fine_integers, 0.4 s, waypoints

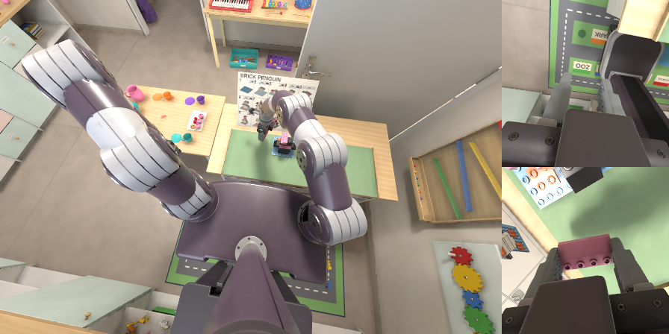R 517 23 86, 1 1 -100, -95 30 -1, 62. L 232 389 208, 0 0 -100, 0 -100 0, 36. Base. Camera -2 12 898, 36 6 -93, 16 -99 0
51722,2345,8610,-18526,25239,18,6247,23215,38924,20811,31372,-77,-72,3559,0,0,0

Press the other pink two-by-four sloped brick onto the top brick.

49366,-6743,17274,-21303,23142,50,5243,23200,38890,20838,31386,-78,-51,3559,-1,15,1
